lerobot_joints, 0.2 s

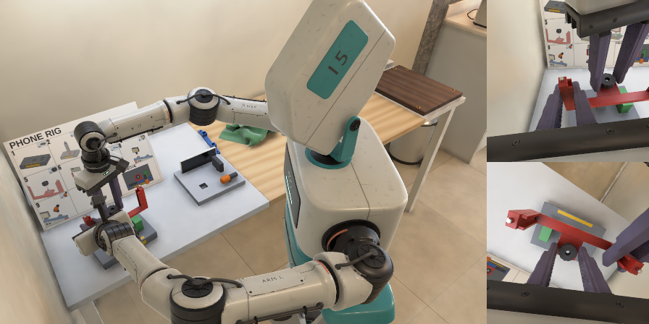R joints 101 7 -106 39 -71 89 -115, 626 -129 147, 0 0 -100, 58 82 0, 40. L joints 100 19 -114 77 -88 16 15, 669 -60 161, 54 -64 -55, -76 -65 2, 19. Torso joints 343. Base. Camera 293 639 954, -4 -77 -64, -100 5 0
{"right_j1.pos": 101.2, "right_j2.pos": 7.5, "right_j3.pos": -106.3, "right_j4.pos": 38.8, "right_j5.pos": -71.4, "right_j6.pos": 89.3, "right_j7.pos": -115.1, "right_grip.pos": 31, "left_j1.pos": 99.8, "left_j2.pos": 19.3, "left_j3.pos": -114.0, "left_j4.pos": 77.4, "left_j5.pos": -88.5, "left_j6.pos": 15.7, "left_j7.pos": 15.4, "left_grip.pos": 15, "t1.pos": 342.7, "forward.pos": 0.0, "left.pos": 0.0, "turn_left.pos": 0.0}

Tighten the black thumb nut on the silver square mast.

{"right_j1.pos": 100.5, "right_j2.pos": 7.4, "right_j3.pos": -104.5, "right_j4.pos": 38.2, "right_j5.pos": -72.9, "right_j6.pos": 90.1, "right_j7.pos": -142.2, "right_grip.pos": 31, "left_j1.pos": 99.8, "left_j2.pos": 19.1, "left_j3.pos": -114.1, "left_j4.pos": 77.2, "left_j5.pos": -88.4, "left_j6.pos": 16.0, "left_j7.pos": 15.2, "left_grip.pos": 0, "t1.pos": 342.6, "forward.pos": 0.0, "left.pos": -0.1, "turn_left.pos": 0.0}
